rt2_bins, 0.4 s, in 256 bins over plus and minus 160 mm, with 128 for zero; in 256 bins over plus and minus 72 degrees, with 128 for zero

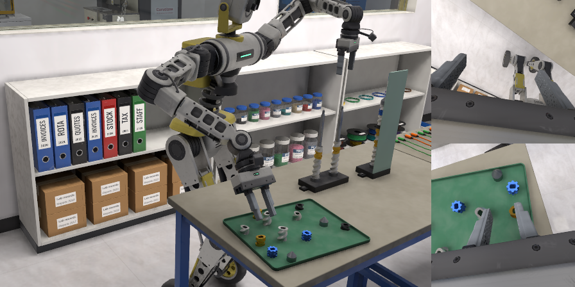R 494 -496 87, 60 -26 -76, -39 -92 0, 36. L 378 317 333, 0 0 -100, 0 -100 0, 110. Base. Camera 1030 -1572 741, -51 78 -36, 83 56 4

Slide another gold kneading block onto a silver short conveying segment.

0 130 112 119 128 127 128 172 128 128 128 128 128 128 0 128 128 128
